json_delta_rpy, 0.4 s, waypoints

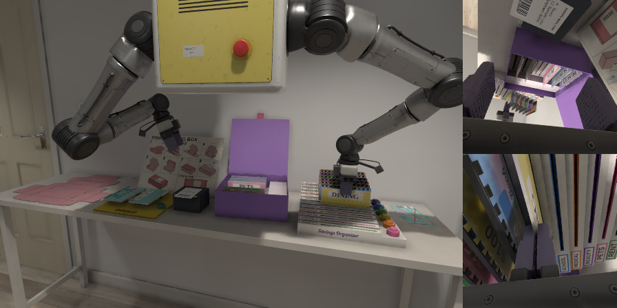R 344 -361 924, 0 0 -100, -100 2 0, 1. L 290 291 1073, 9 -38 -92, 97 24 0, 94. Base. Camera -679 -203 1253, 95 26 -20, 26 -96 0

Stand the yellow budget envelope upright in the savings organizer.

{"right": {"position": {"x": 0.0, "y": 0.0, "z": 0.1}, "grip": 0.13}, "left": {"position": {"x": 0.0, "y": 0.1, "z": 0.0}}, "base": {"forward": 0.0, "left": 0.1, "turn_left": 0.0}}
